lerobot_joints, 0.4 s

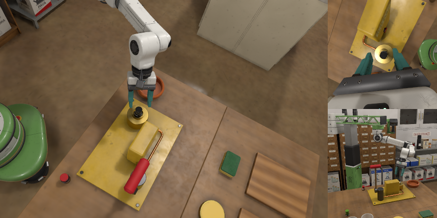R joints -18 76 89 91 -88 -69 -150, 741 -335 161, -7 -41 -91, -98 18 0, 58. Torso joints 555. Camera 571 -714 897, 30 40 -87, 94 -30 18
{"j1.pos": -18.5, "j2.pos": 76.1, "j3.pos": 89.3, "j4.pos": 91.1, "j5.pos": -88.2, "j6.pos": -69.3, "j7.pos": -149.9, "grip.pos": 62, "t1.pos": 554.7}

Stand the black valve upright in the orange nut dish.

{"j1.pos": -18.7, "j2.pos": 75.7, "j3.pos": 89.8, "j4.pos": 91.2, "j5.pos": -87.4, "j6.pos": -68.5, "j7.pos": -151.1, "grip.pos": 59, "t1.pos": 554.4}
